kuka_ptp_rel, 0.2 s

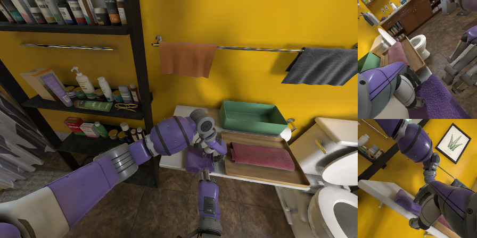R joints 45 36 -94 121 -67 -91 95, 351 -51 31, 69 0 -72, 72 1 69, 44, tips 15 17 124, 24 76 125, 6 77 125, -10 40 66. L joints 72 8 -58 85 56 -79 -32, 455 -87 31, 0 17 -99, 0 99 17, 34, tips 15 -22 124, 24 -71 125, 6 -72 125, -10 -40 66. Torso joints 410. Base. Head 9 45. Camera 174 13 533, 70 11 -70, 16 -99 0

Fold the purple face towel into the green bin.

R: GRIP(43.9)
L: PTP_REL {A1 0.10, A2 -0.37, A3 -0.09, A4 -0.36, A5 -0.11, A6 0.07, A7 0.06}
L: GRIP(33.9)
